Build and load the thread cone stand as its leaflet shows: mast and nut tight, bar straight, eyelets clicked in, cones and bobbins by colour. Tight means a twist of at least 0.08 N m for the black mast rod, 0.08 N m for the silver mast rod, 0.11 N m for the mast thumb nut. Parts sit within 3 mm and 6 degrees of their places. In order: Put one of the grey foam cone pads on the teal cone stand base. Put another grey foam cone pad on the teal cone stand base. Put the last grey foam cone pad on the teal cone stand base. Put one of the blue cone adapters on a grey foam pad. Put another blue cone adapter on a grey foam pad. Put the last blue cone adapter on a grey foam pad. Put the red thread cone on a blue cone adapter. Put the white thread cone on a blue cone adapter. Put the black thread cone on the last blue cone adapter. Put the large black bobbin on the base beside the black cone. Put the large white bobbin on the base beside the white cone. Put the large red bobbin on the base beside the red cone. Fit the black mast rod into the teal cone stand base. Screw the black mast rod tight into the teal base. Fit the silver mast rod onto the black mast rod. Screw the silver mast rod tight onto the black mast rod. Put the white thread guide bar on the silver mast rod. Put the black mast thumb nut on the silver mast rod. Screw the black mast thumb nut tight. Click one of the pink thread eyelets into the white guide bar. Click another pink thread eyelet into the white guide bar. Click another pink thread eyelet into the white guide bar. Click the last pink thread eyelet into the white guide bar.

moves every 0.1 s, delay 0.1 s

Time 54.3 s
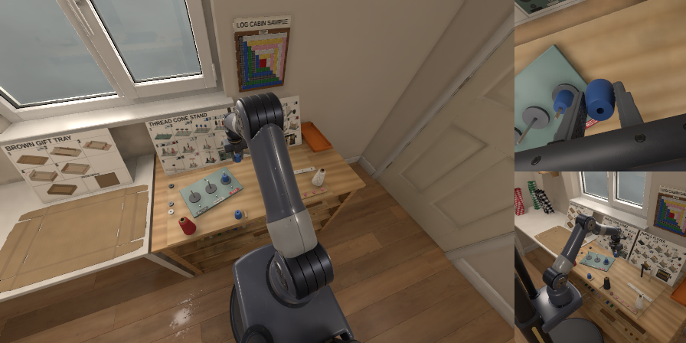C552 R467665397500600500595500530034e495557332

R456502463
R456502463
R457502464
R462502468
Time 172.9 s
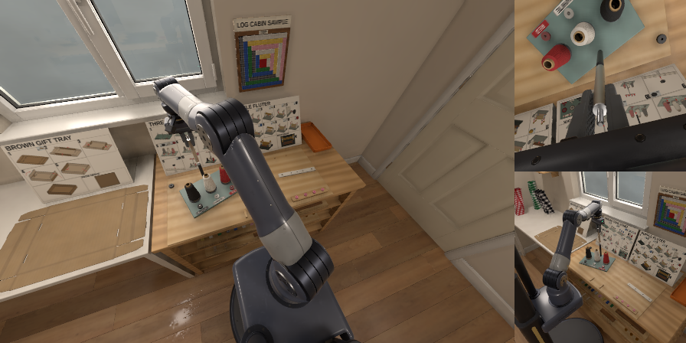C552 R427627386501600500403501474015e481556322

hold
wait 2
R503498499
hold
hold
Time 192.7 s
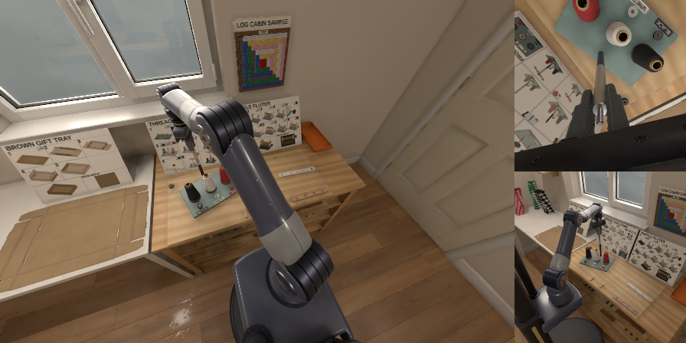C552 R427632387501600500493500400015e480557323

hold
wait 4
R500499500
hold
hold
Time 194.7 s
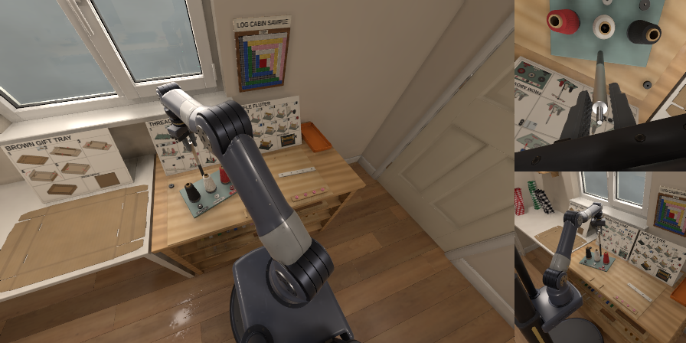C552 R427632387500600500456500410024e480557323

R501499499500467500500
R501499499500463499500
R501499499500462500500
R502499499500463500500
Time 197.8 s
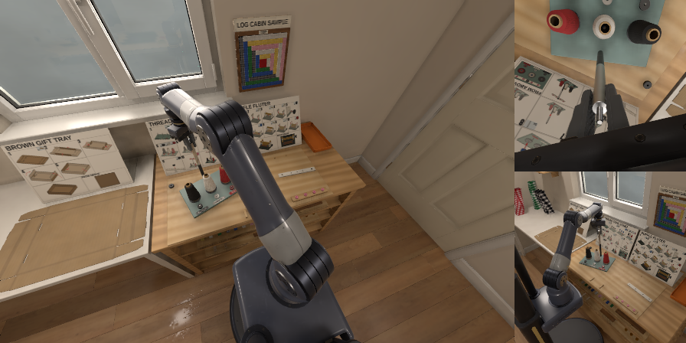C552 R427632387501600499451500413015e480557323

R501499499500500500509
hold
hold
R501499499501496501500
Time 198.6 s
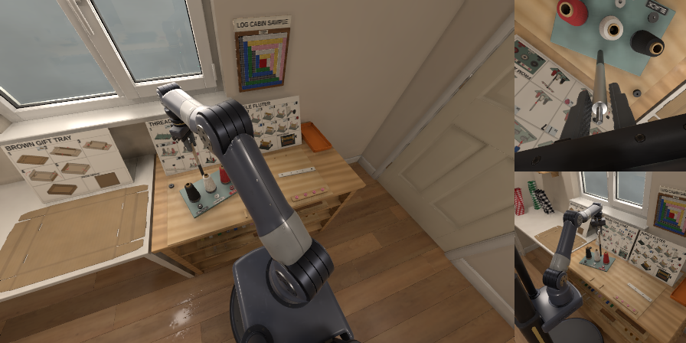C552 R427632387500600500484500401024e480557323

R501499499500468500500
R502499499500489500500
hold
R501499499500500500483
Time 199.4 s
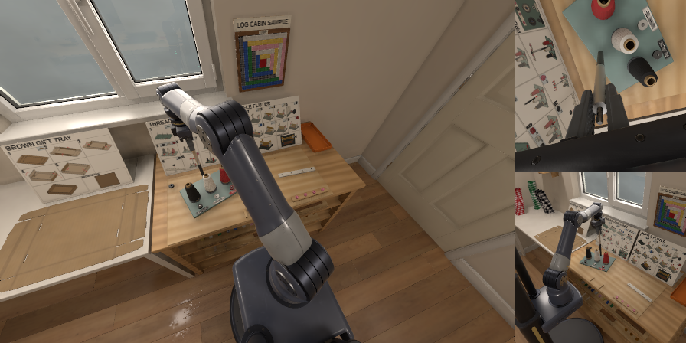C552 R427632387501600499533499406015e480557323

hold
R501499500500524500500
R501499500500543500500
R501499500500532501500
hold
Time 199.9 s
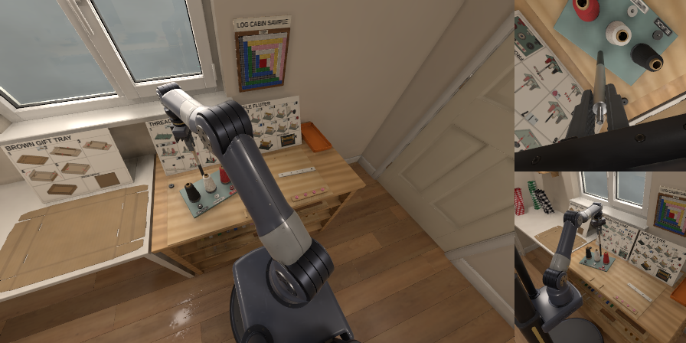C552 R427632387501600499495499400015e480557323

R501499499
hold
R501499499500504500500
R501499500500523500500
R501499500500540501500
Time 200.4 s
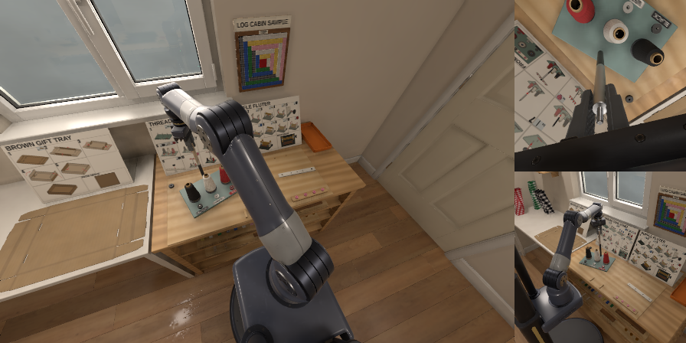C552 R427632387501600499484499401015e480557323

R501499499500530501500
R501499499501511500500
hold
hold
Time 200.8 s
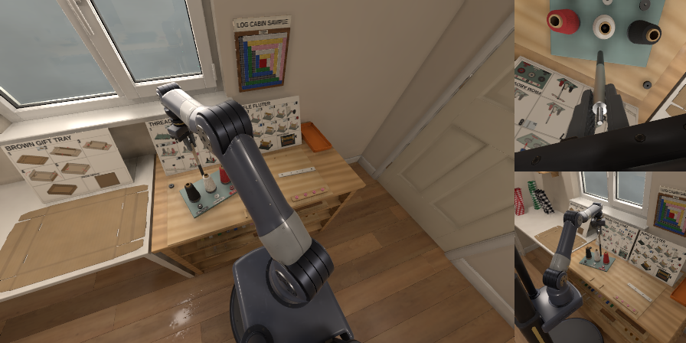C552 R427632386501600499451500413015e480557323

R501499500500500501510
R501499500500500500509
hold
hold
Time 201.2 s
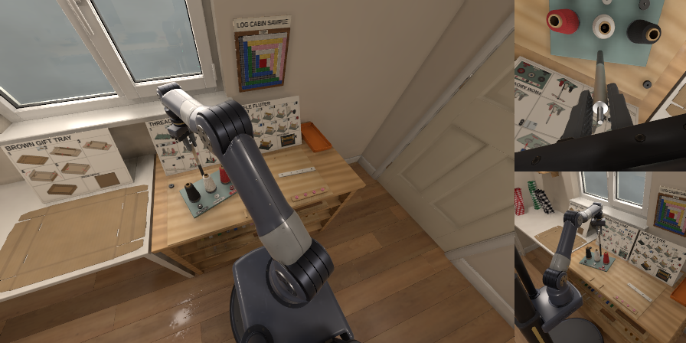C552 R427632387501600499451500413024e480557323

R502499499501497501500
R502499499500484501500
R501498499500471500500
R501499500500464500500
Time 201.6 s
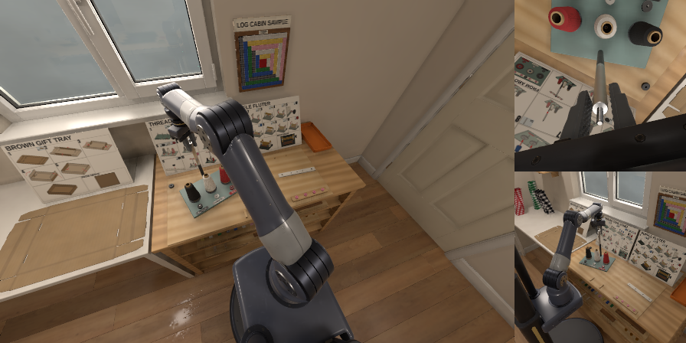C552 R427632387500600499466500406024e480557323

R501499499500463500500
R502499499500464500500
R501499499500466500500
R501499499500478500500
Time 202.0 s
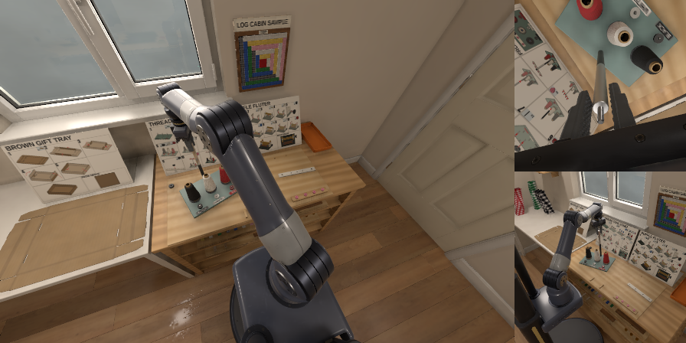C552 R427632387500600499521499402024e480557323

hold
hold
R502499499500500500483
hold
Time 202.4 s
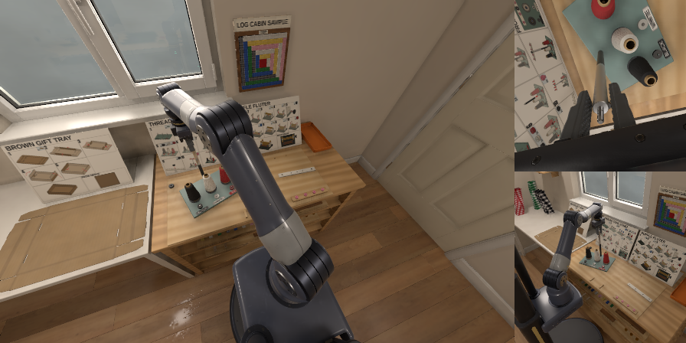C552 R427632387500600499533499406024e480557323

hold
R501499500
hold
hold
R501499500501524500500
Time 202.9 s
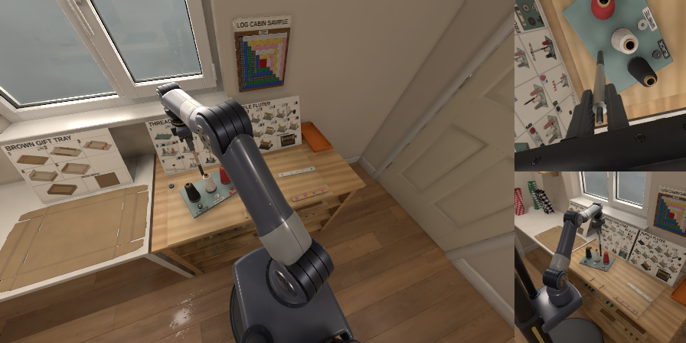C552 R427632387501600499533499406015e480557323

R501499500500543500500
R501499500500531501500
R502499499501511501500
hold
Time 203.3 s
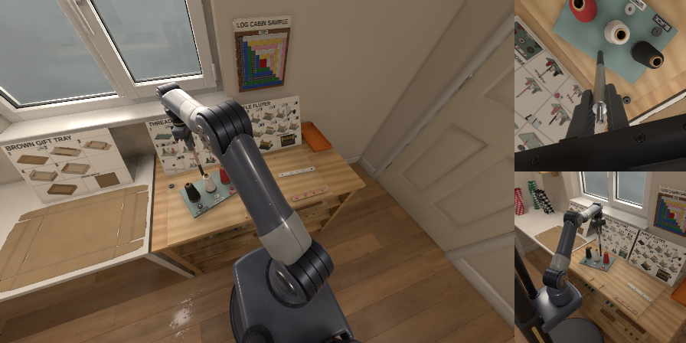C552 R427632387501600499492499400015e480557323

R501499500500500500500
hold
hold
R501499499501523500500
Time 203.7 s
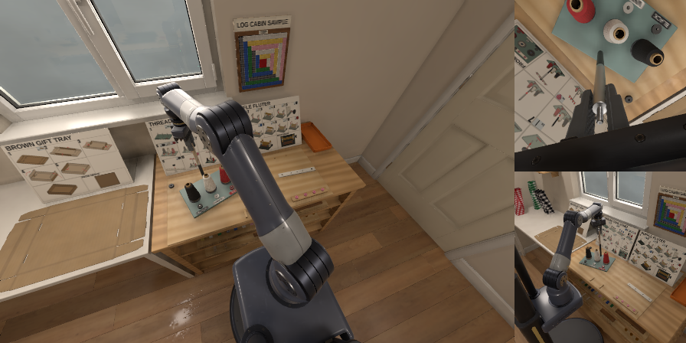C552 R427632387501600499491499400015e480557323

R501499499501542500500
R501499500500531501500
R501499500500512501500
hold
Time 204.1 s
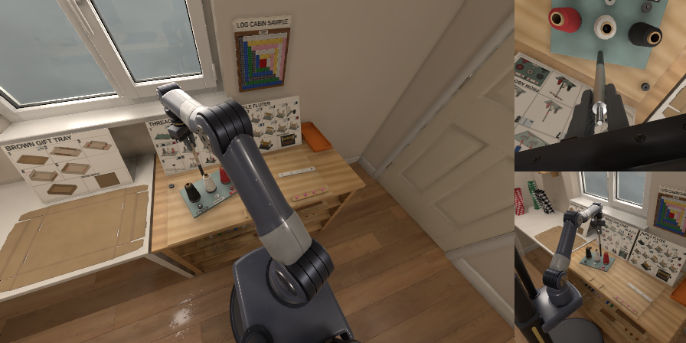C552 R427632387501600499452499412015e480557323

hold
R501499499500499500510
R501499499500499500509
hold
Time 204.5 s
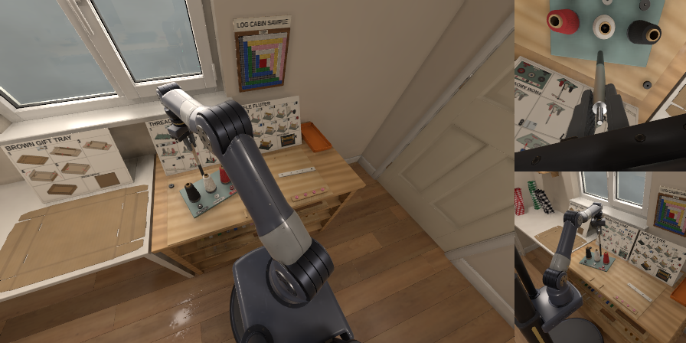C552 R427632387501600499452500412016e480557323

hold
R502499500501497501500
R502499500501477501500
R501498499500456500500
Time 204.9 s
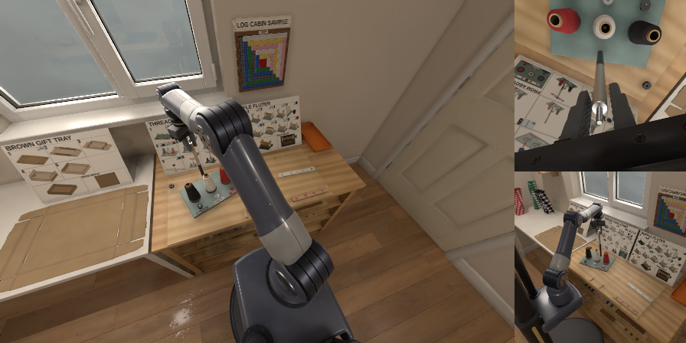C552 R427632387500600500458500409024e481557323

R501499499500447499500
R501499499500449499500
R502499499500468500500
R501499499500488500500
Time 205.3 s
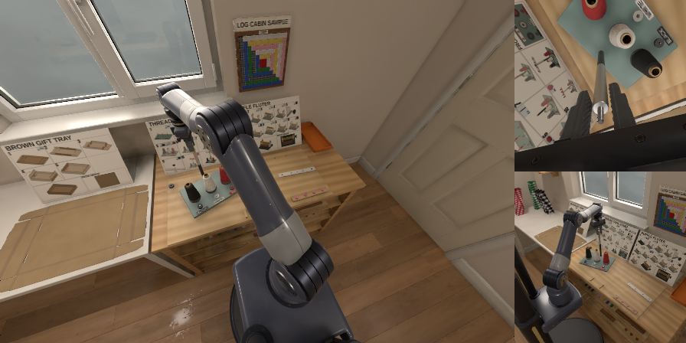C552 R427632387501600500523500403024e480557323

hold
R501499499500500500483
hold
hold
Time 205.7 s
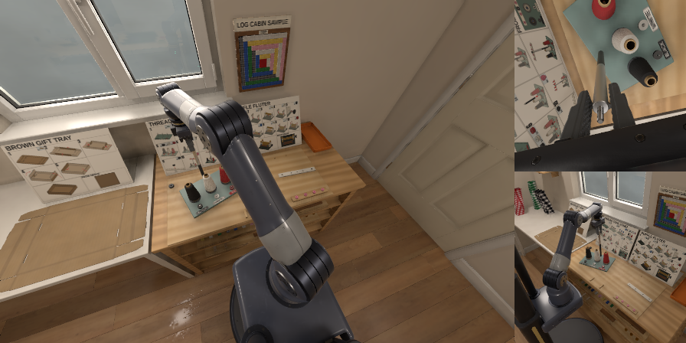C552 R427632387501600500533499406019e480557323

hold
hold
hold
R502499500500524501500
R502499500500543501500
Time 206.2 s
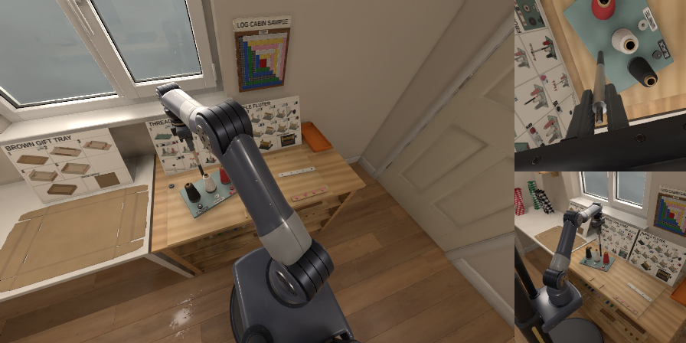C552 R427632387501600500533499406015e480557323

R501499500500532501500
hold
hold
hold
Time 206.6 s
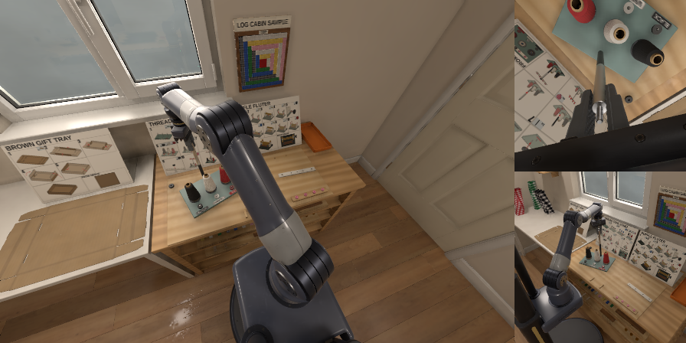C552 R427632387501600499492499400015e480557323

R501499499500523501500
R501499499500543501500
R501499499500532500500
hold
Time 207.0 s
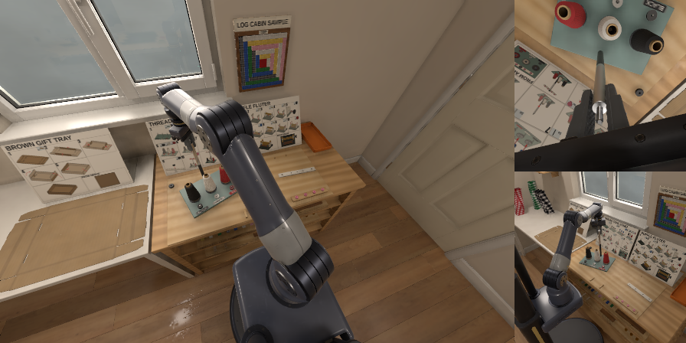C552 R427632387501600499461500408015e480557323

hold
R501499499500500501500
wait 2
R501499500500500500510
R501499500500500500509
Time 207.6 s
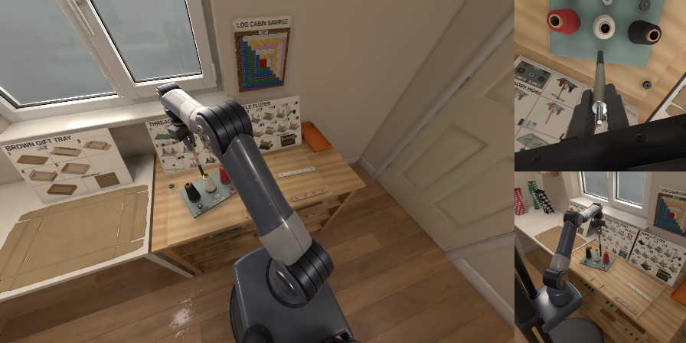C552 R427632387501600499452500412015e480557323

hold
hold
R502499499501496501500
R502499499500477501500
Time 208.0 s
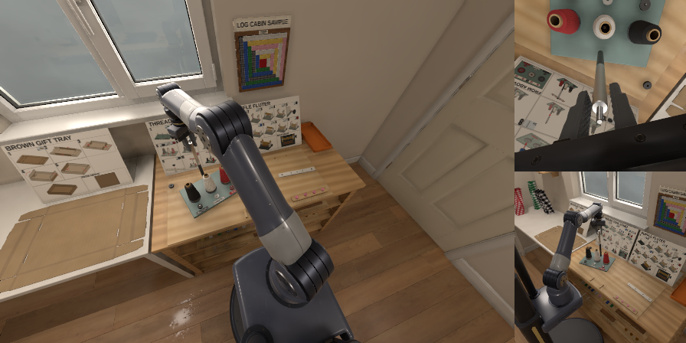C552 R427632387501600499452500412024e480557323

R502498499500457500500
R501499499500448500500
R501499499500449500500
R501499499500468500500
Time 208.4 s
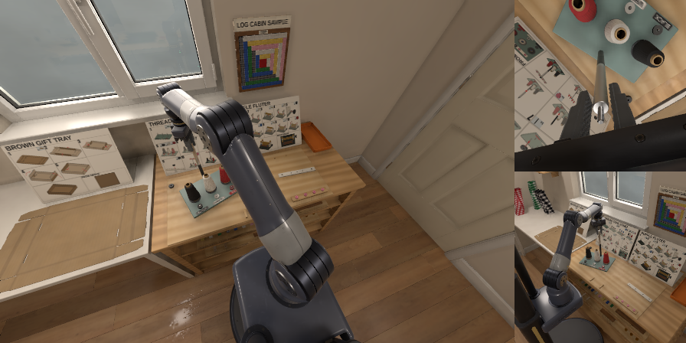C552 R427632387500600499514499401024e480557323

R501499499500489500500
R501499499500498500500
R502499500500500500483
hold
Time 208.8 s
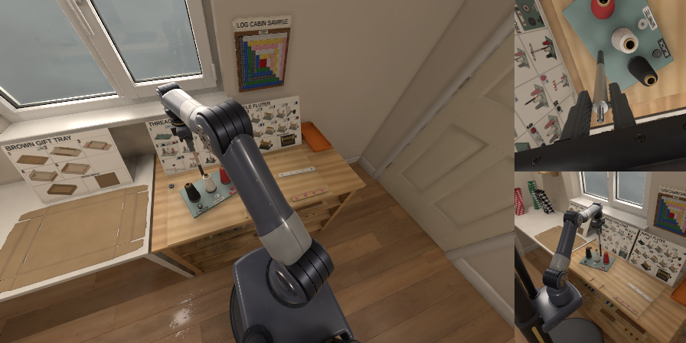C552 R427632387500600499533499405024e480557323

hold
R501499499
hold
hold
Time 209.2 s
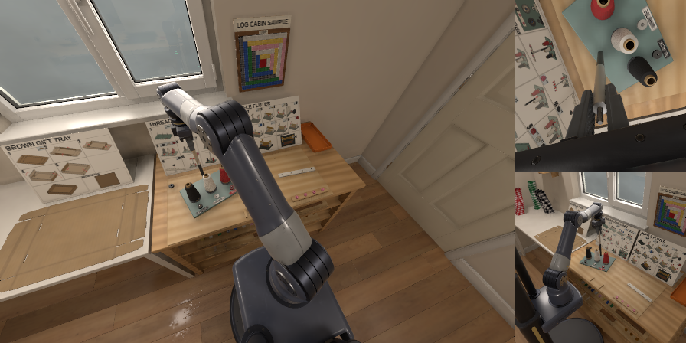C552 R427632387501600499532499405015e480557323

R501499500500523500500
R501499500500543500500
R501499499501531500500
R501499499501511500500
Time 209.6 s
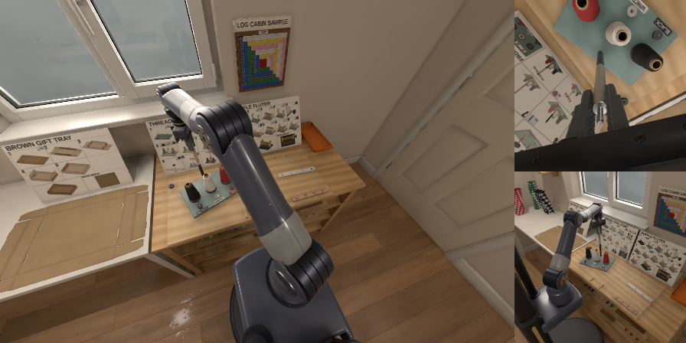C552 R427632387501600499492499400015e480557323

hold
R501499500
R501499500500504501500
R501499500500523501500
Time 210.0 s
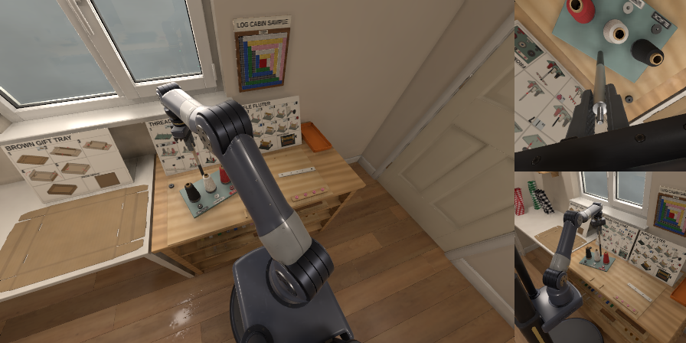C552 R427632387501600499488499401015e480557323

R501499500501540500500
R501499499501530500500
hold
R501499500
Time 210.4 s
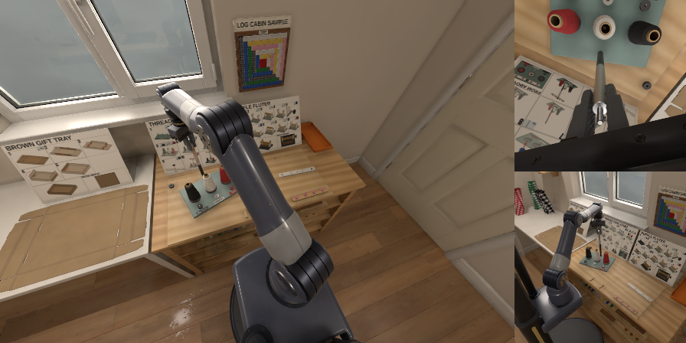C552 R427632387501600499451500413015e480557323

hold
R501499500500500501510
R501499500501500501509
R501499499501500500500
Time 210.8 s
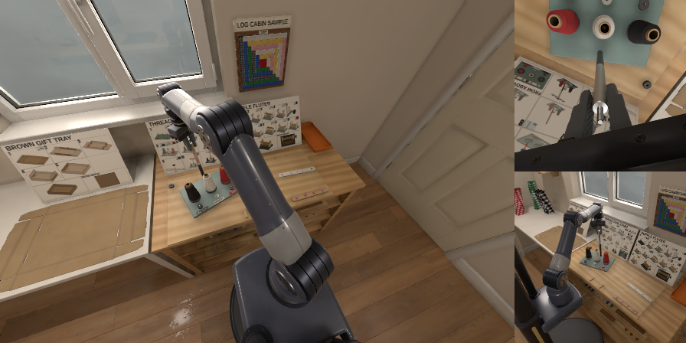C552 R427632387500600499451500413024e480557323

hold
R501499499500497500500
R502499500500484500500
R502499499500471500500
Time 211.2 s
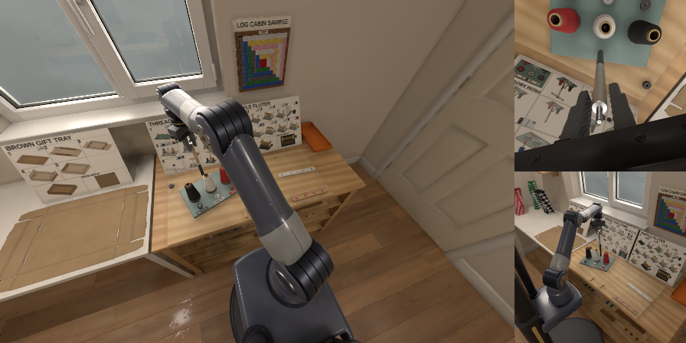C552 R427632387500600500456500410024e480557323

R501499499500465500500
R501499499500463500500
R501499499500463500500
R501499499500465500500
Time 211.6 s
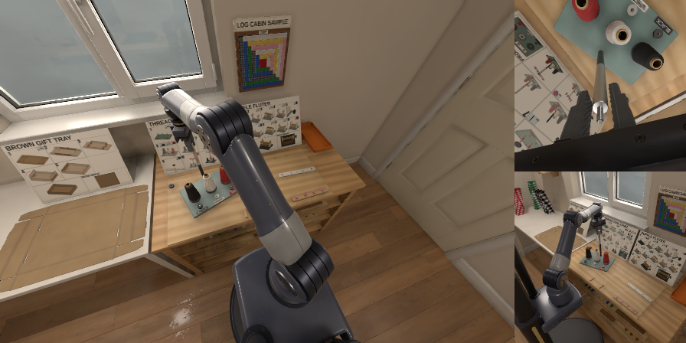C552 R427632387501600500514500401024e480557323

R501499500500478500500
hold
R502499499
R502499499500500500483
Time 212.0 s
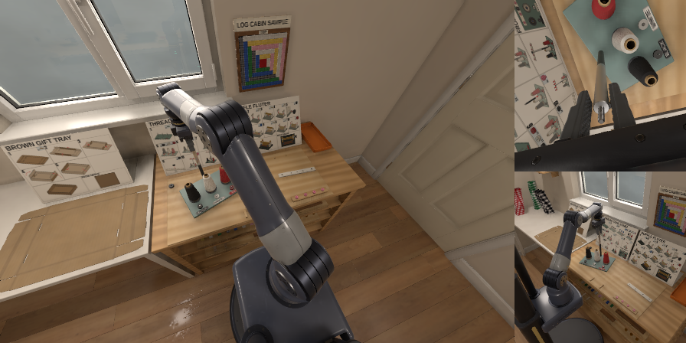C552 R427632387501600499533499406024e480557323

hold
hold
hold
hold
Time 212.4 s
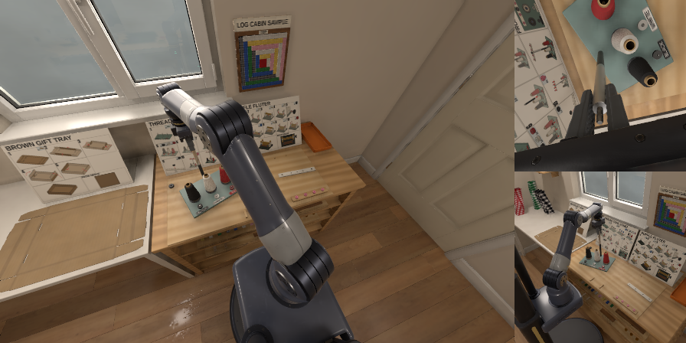C552 R427632387501600499533499406015e480557323

hold
R501499500500524501500
R501499500500543501500
R501499499500531500500
R501499499500511500500
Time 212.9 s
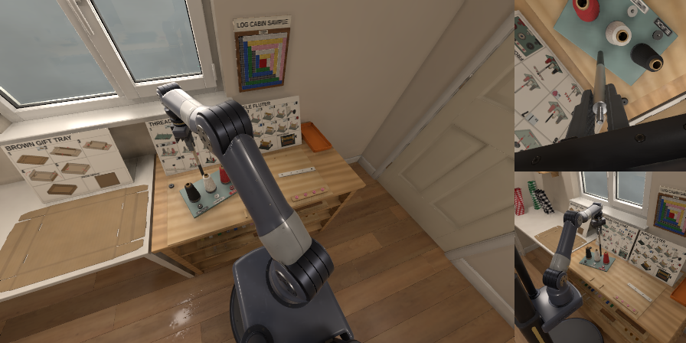C552 R427632387501600499493499400015e480557323

hold
hold
R501499499500523501500
R501499499500543501500
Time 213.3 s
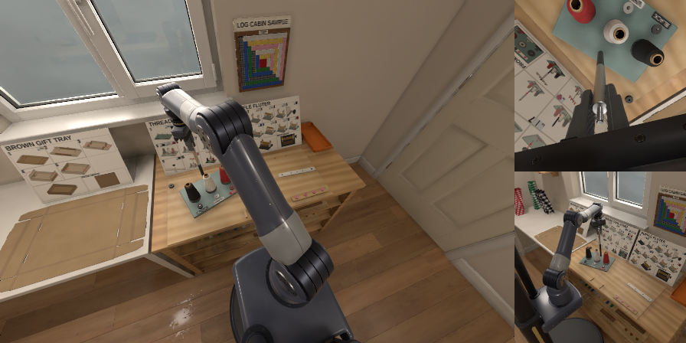C552 R427632387501600499478499402015e480557323

R501499500500532500500
hold
hold
R501499499501500501500
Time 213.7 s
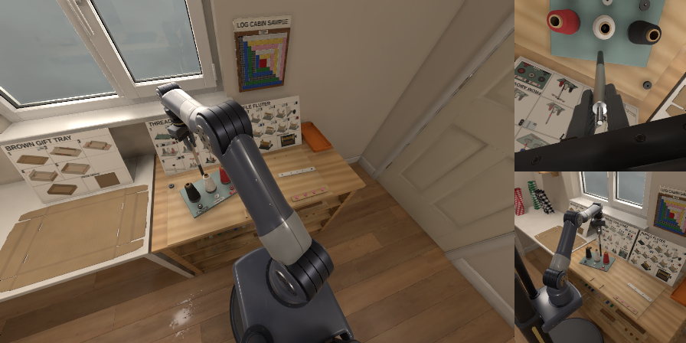C552 R427632387501600499452500412015e480557323

hold
hold
R501499500500500500510
R501499500500500500509
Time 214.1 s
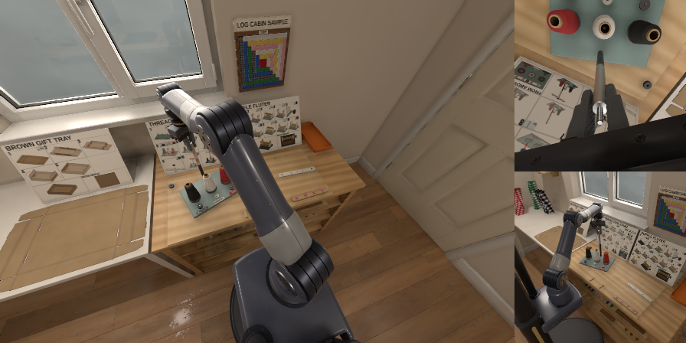C552 R427632387501600499451500413017e480557323

hold
hold
R501499499500496501500
R501499499500477501500
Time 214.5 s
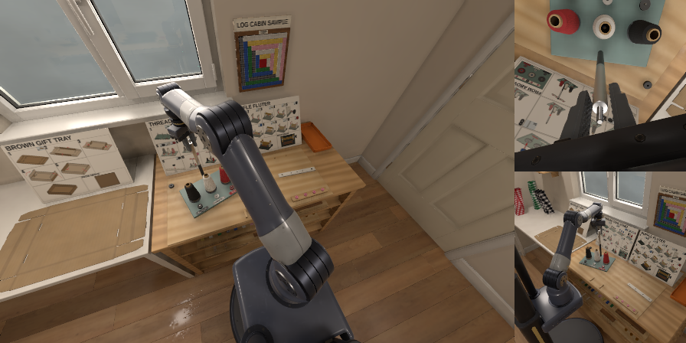C552 R427632387500600499454499411024e480557323

R502499499501456500500
R502499499501447500500
R501499499500448500500
R501499500500467500500
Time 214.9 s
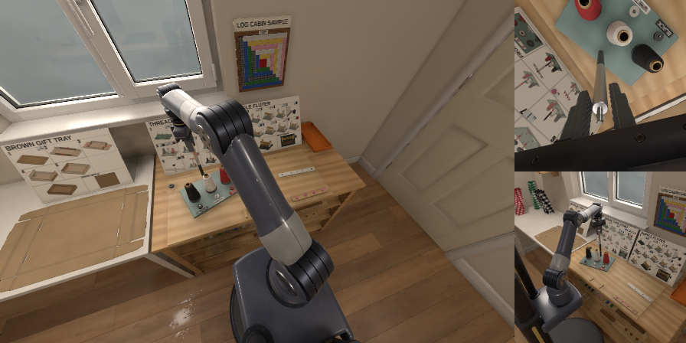C552 R427632387500600500523500403024e480557323

hold
hold
R502499499500500500483
hold
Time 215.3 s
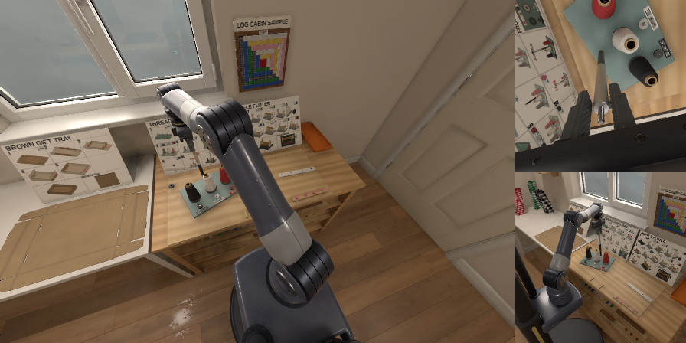C552 R427632387500600500533500406023e480557323

R501498499
hold
hold
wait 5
R501497499500523500500
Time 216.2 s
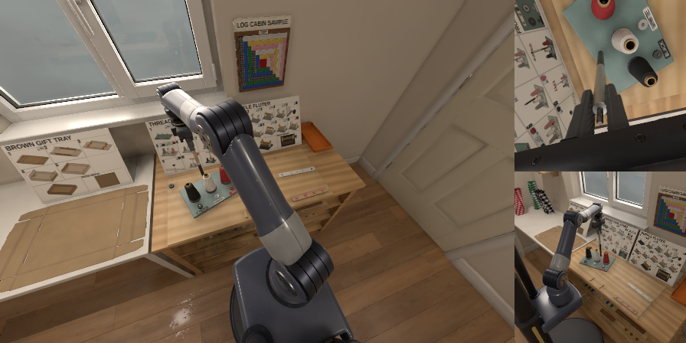C552 R427632387501600499533499406015e480557323

R501497499500543500500
R501497499500532500500
hold
hold
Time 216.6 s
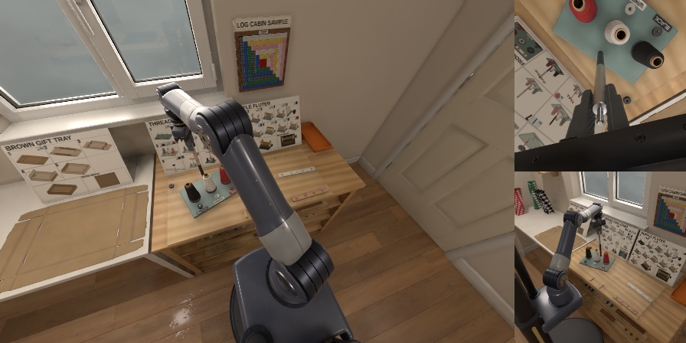C551 R428628388501600499494499400015e482553325

hold
R501497500500523501500
R501497500500543501500
R501497499500531500500
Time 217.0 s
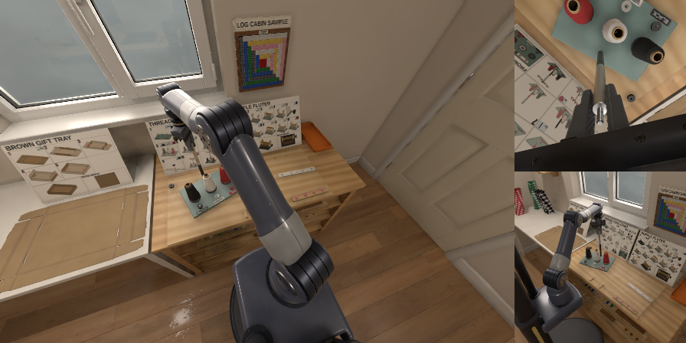C551 R428628388501600499478499402015e482552325

hold
R501497499500502501500
hold
hold
